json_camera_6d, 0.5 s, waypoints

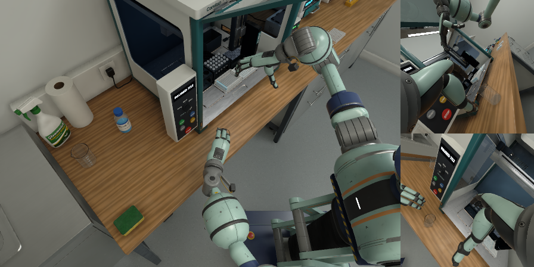R 205 -193 906, -2 55 84, -91 -36 22, 96, tips 15 -27 114, 21 120 114, 4 123 113, -13 126 109. L 78 43 969, -3 -16 99, -35 93 14, 74, tips 15 -4 125, 21 -92 126, 4 -94 125, -12 -95 122. Camera 1826, -1 -55 -84
{"right": {"position": [0.205, -0.193, 0.906], "rotation": [-0.417, 0.756, -0.504, -0.909, -0.357, 0.216], "gripper": 0.096, "thumb": [0.015, -0.027, 0.114], "index": [0.021, 0.120, 0.114], "middle": [0.004, 0.123, 0.113], "ring": [-0.013, 0.126, 0.109]}, "left": {"position": [0.078, 0.043, 0.969], "rotation": [0.937, 0.339, 0.081, -0.347, 0.928, 0.138], "gripper": 0.074, "thumb": [0.015, -0.004, 0.125], "index": [0.021, -0.092, 0.126], "middle": [0.004, -0.094, 0.125], "ring": [-0.012, -0.095, 0.122]}}

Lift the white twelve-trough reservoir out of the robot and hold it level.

{"right": {"position": [0.196, -0.212, 0.971], "rotation": [-0.721, 0.568, -0.397, -0.692, -0.622, 0.367], "gripper": 0.096, "thumb": [0.015, -0.031, 0.112], "index": [0.021, 0.124, 0.112], "middle": [0.004, 0.125, 0.113], "ring": [-0.013, 0.126, 0.109]}, "left": {"position": [0.078, 0.043, 0.983], "rotation": [0.991, 0.043, -0.126, -0.022, 0.985, 0.169], "gripper": 0.080, "thumb": [0.015, 0.001, 0.124], "index": [0.021, -0.094, 0.125], "middle": [0.004, -0.094, 0.125], "ring": [-0.012, -0.095, 0.122]}}
